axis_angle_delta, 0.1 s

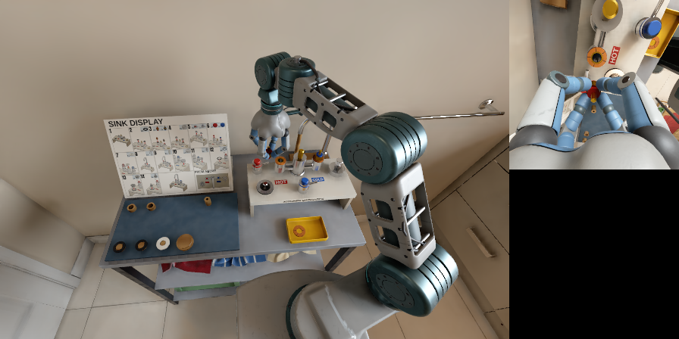R 507 67 227, 0 0 -100, -84 55 0, 18, tips 0 -19 156, 18 0 157, 0 19 157, -19 0 157. Base. Head -5 50. Camera 17 156 726, 64 -6 -77, -9 -100 0

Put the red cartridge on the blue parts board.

position: -0.4 4.3 -0.4; rotation: 0.00 0.00 -1.00 10.0; gripper: 0.4; thumb: 0.0 2.0 -1.1; index: -3.4 0.0 -2.4; middle: 0.0 -3.4 -2.4; ring: 3.4 0.0 -2.2
base: 0.0 0.0 0.0
